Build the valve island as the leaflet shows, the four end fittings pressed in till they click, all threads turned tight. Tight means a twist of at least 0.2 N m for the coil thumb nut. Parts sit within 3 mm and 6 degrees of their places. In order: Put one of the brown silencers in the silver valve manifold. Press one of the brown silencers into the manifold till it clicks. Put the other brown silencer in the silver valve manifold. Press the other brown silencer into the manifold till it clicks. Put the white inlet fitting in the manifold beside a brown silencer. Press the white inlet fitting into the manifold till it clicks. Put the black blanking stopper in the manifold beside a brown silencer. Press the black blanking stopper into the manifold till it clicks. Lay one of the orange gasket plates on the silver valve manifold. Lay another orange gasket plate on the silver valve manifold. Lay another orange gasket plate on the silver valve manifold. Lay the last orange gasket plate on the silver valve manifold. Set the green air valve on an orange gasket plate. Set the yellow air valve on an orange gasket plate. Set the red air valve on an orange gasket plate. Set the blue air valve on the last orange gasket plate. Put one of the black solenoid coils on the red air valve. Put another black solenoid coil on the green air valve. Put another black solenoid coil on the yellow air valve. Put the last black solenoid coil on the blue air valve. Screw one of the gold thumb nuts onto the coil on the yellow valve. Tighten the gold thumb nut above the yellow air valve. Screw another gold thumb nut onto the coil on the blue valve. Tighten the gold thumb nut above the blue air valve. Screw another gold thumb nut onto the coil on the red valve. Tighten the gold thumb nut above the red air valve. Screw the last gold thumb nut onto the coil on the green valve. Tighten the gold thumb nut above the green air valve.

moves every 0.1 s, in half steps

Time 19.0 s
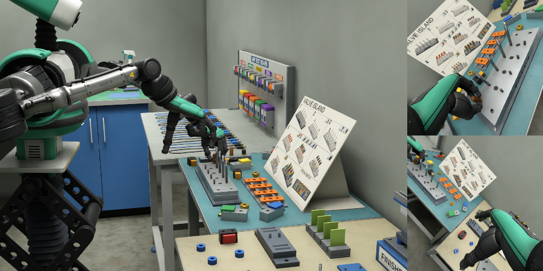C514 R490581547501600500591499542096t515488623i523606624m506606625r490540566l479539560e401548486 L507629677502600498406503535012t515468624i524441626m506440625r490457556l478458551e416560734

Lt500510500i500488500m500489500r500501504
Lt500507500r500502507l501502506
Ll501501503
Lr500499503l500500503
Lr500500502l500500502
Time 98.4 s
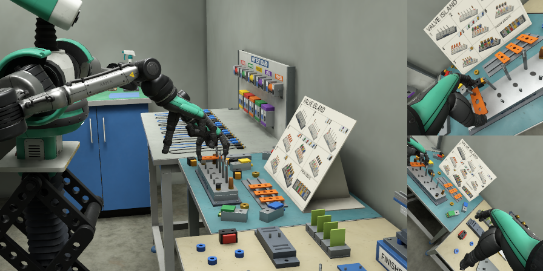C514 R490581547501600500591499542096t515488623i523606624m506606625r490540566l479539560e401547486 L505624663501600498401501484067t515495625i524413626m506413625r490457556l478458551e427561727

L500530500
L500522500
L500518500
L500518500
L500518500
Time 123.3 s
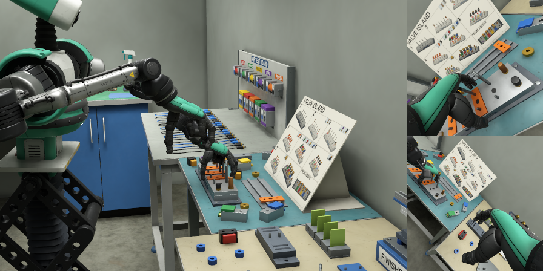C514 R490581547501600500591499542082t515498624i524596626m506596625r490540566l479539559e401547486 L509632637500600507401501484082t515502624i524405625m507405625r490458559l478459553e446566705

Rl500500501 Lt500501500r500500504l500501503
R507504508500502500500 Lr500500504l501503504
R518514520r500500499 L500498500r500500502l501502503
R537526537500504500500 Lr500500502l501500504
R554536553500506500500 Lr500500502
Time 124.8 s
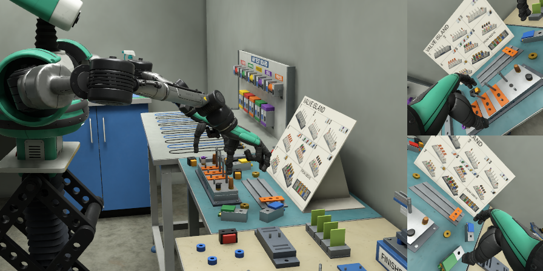C514 R530610587501600500596499527082t515498624i524596626m506596625r490540566l479539560e451536515 L503610649501600506400501493083t515503624i524405625m507404625r490460566l479461560e439557718

R570548572500510498500e561524595 L447442593496520501500
R571548570500510498500e554530600 L449442593496520501500
R567550568500508498500e544538599 L450444591498520502500
R564548563501508496500e534540597 L450440591498520502500
R549544547501506496500 L450440591498520502500
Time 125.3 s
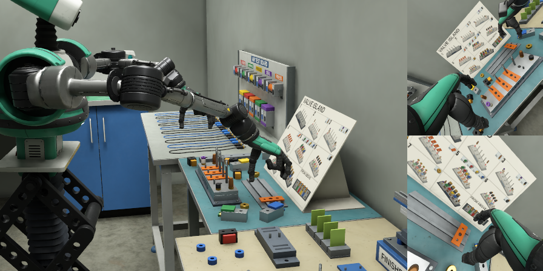C514 R545621603501600500598499520082t515498624i524596626m506596625r490540566l479539560e464544539 L492597670501600503400501509083t515503624i524405625m507404625r490460566l479461560e412549737

R529542527 L447444593497520503500
R512528509500502498500 L450442590498520502500
R504512501 L453444586498520502500
L460452573498516502500
L470466555497512503500
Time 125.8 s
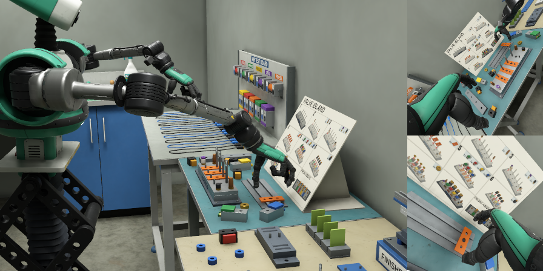C514 R549627606502600500598498519082t515498624i524596626m506596625r490540566l479539560e466549546 L479583693501600501403501526083t515503624i524405625m507404625r490460566l479461560e385544743

L483480533498508502500
L493492515
hold
hold
R500500500
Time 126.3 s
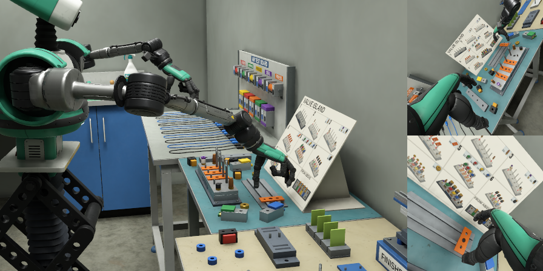C514 R549627606502600500598498519082t515498624i524596626m506596625r490540566l479539560e466549546 L478581696501600500404501528083t515503624i524405625m507404625r490460566l479461560e380544743

hold
hold
hold
R498516502
R496536501
R496548501500500498500
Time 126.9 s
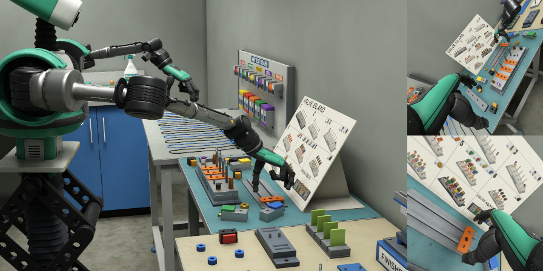C514 R548631606502600500598498518082t515498624i524596626m506596625r490540566l479539560e466551547 L478581696500600500404500528083t515503624i524405625m507404625r490460566l479461560e380544743

R498546502
R500538500
R500528500
R500514500
hold
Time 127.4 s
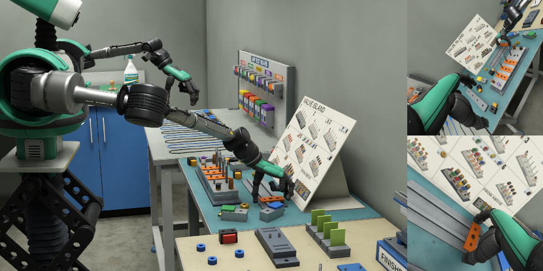C514 R548639607503600501598497519082t515498624i524596626m506596625r490540566l479539560e465556549 L478581696500600500404500528083t515503624i524405625m507404625r490460566l479461560e380544743

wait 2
Rt500505500i500496500m500495500
hold
Rt500505500i500496500m500495500
Rt500505500i500496500m500495500
Rt500505500i500496500m500495500
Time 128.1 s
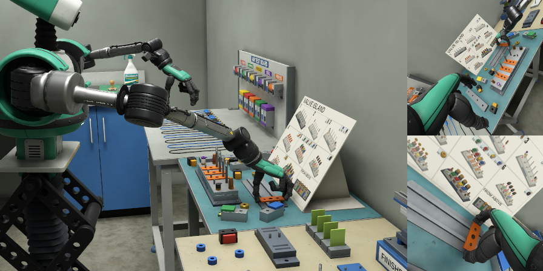C514 R548639607503600501598497519070t515504624i524590626m506589625r490540566l479539560e465556549 L478581696500600500404500528083t515503624i524405625m507404625r490460566l479461560e380544743

Rt500505500i500496500m500495500
Rt500501500i500501500m501500500
Rt500508500i500497500m500497499r500500499l500500499
Rt500516500i499494500m500493499r500500497l501500497
Rt501521499i499491500m500490499
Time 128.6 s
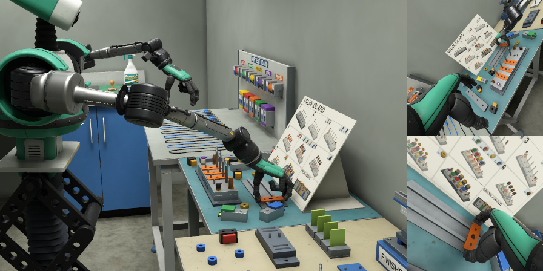C514 R548639607503600501598497519067t515506624i524589625m506589625r490540564l479539558e465556549 L478581696500600500404500528083t515503624i524405625m507404625r490460566l479461560e380544743

R498488500i499491500r500500497l501501497
R498464500i500490500m500489499r500500497l501500497e502474490
R484442509e502460480 L500498500
R460430522r500500497l500500498e500448473
R433432537e496446471
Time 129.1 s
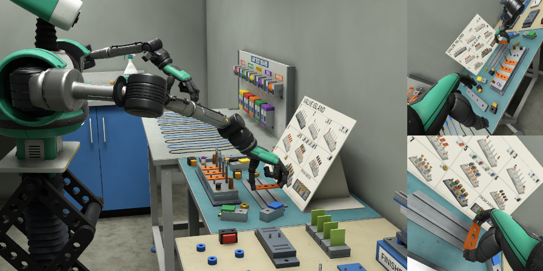C514 R543628609503600501598497518067t515506624i524588625m506588625r490540560l479540554e465549545 L478581696500600500404500528083t515503624i524405625m507404625r490460566l479461560e380544743

R417432546t501520499r500501497l500500498
R407438552500500502500
R405440553l500501498
R407442552r499501498e496458499
R411444551
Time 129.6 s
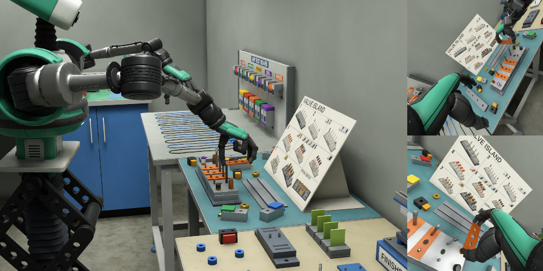C514 R521613622503600500598497518067t515506625i524588625m506588625r490541557l479541552e464538541 L478581696500600500404500528083t515503624i524405625m507404625r490460566l479461560e380544743

R426458541
R445486529r500502499l500501499
R470502516
R488506508
R498500502500500502500
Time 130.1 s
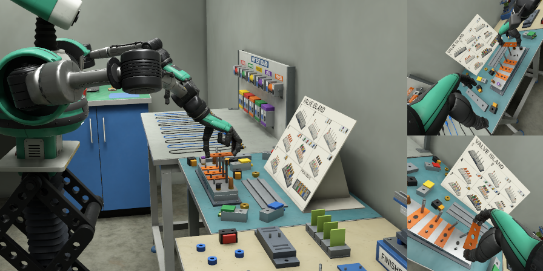C514 R511610627503600500598497518067t515506625i524588625m506588625r490543556l478542551e464535543 L478581696500600500404500528083t515503624i524405625m507404625r490460566l479461560e380544743

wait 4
L500500500
hold
R500500500
hold
hold
R500506500502500502500
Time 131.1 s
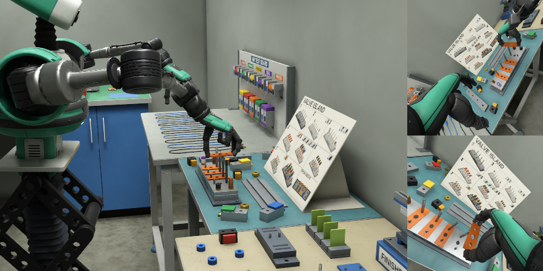C514 R511610627502600500598498518067t515506625i524588625m506588625r490543556l478542551e464535543 L478581696500600500404500528083t515503624i524405625m507404625r490460566l479461560e380544743

R498514500
R498518500502502502500
R500518500
R500516500
R500514500
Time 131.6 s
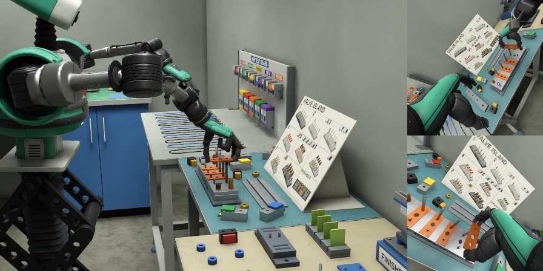C514 R511614627501600501598499517067t515506625i524588625m506588625r490543556l478542551e465537543 L478581696500600500404500528083t515503624i524405625m507404625r490460566l479461560e380544743

R498514500505500495500e499504494
R497514497510500492500e497508483
R497514495514500491500e496512479
R497514495514500491500
R497516495509500494500
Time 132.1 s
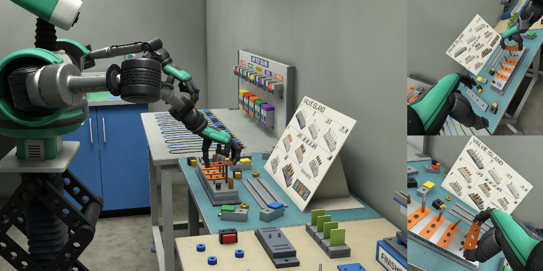C514 R511618627507599510598491517067t515507625i524588625m506588625r490543556l478542551e464540540 L478581696501600500404501528083t515503624i524405625m507404625r490460566l479461560e380544743

R498520500
R500518502495500503500
R501516504488500508500
R501514504485500511500
R501516504486500509500
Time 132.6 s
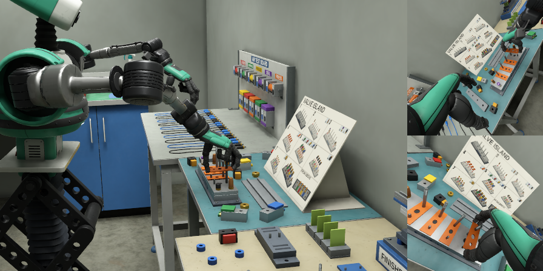C514 R511622627502600504598497517067t515507625i524588625m506588625r490543556l478542551e465541543 L478581696500600500404500528083t515503624i524405625m507404625r490460566l479461560e380544743

R502522502491500506500
R500528502e503508515
R500528500e502510509
R500522500e501510504
R500520500e501510504
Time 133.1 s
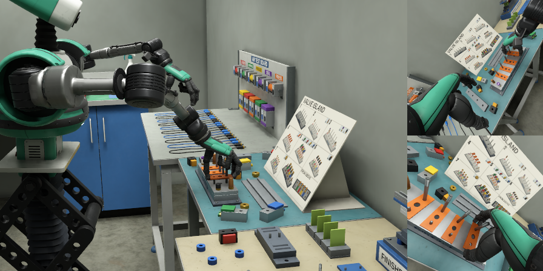C514 R511628627500600501598500518067t515507625i524588625m506588625r490543556l478542551e466544547 L478581696500600500404500528083t515503624i524405625m507404625r490460566l479461560e380544743

R500516500
R498518500
R498516500
R500510500t503520498i499490500m499489499
hold
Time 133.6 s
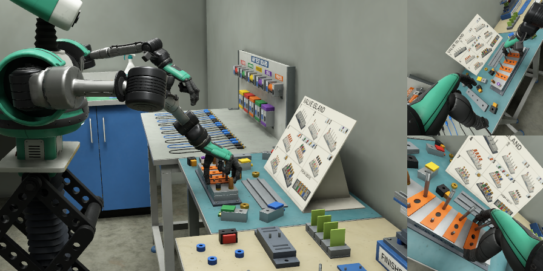C514 R511632627500600501598499518067t515507625i524588625m506588625r490543556l478542551e466546548 L478581696500600500404500528083t515503624i524405625m507404625r490460566l479461560e380544743

hold
hold
R500500502t501515499i500493500m500492499 Lt500499500
Rt500505500i500497500m500497500
Rt500499500i500501500m500501500
Ri500502500
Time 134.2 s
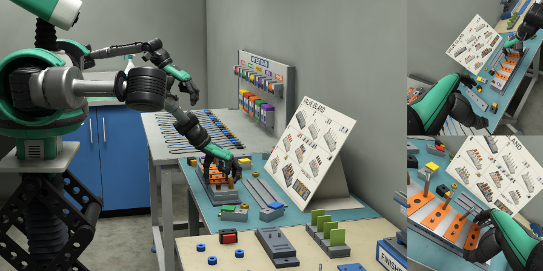C514 R511632627501600501598499518069t515505624i524589625m506589625r490543556l478542551e466546548 L478581696500600500404500528082t515502624i524405625m507404625r490460566l479461560e380544743

Rt501499500i500502500m500502500
Rt501498500i500502500m500502500
Rt500494500i500505500m500506500r500499501l500499501
Rt500493500i500505500m500506500r500499502
Rt499495500m501504500r500498506l501498505
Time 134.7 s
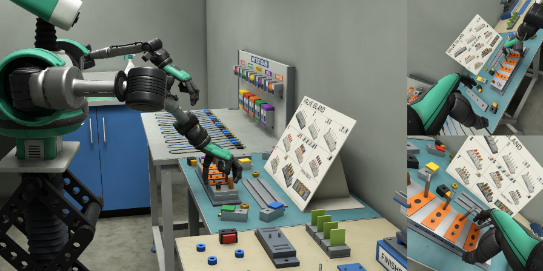C514 R511632628500600501598499518080t516499624i524595625m506595625r490542557l478541552e466546548 L478581696500600500404500528082t515502624i524405625m507404625r490460566l479461560e380544743

Rr500499504l501499504
Rl501498504
Rr500498503l500500504
R500498500r500498503
Rr500499503
